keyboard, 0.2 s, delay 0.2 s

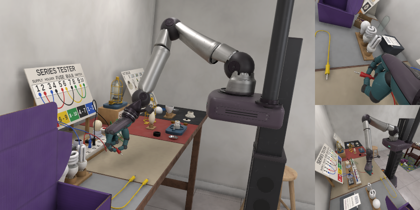R -115 439 1152, 5 98 -18, -81 -6 -58, 1, tips 18 35 106, 19 57 108, 6 45 63, -10 42 56, -22 42 51. Base. Camera 506, 2 21 98, 100 -9 0

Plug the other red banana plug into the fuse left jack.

> a11 r10 w22 i5 q3 j6 x1
